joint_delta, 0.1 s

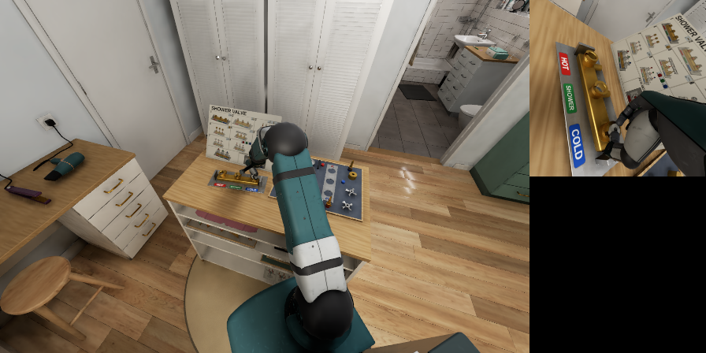R joints 6 49 90 11 -11, 676 -62 53, -9 -10 -99, 99 4 -10, 5, tips 17 32 107, 18 60 108, 6 44 67. Torso joints 659. Base. Head -21 46. Camera -10 144 774, 66 -25 -71, -37 -93 -1

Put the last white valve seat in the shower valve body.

R500500500500500501t501499500i500501500m500500500 B500500500
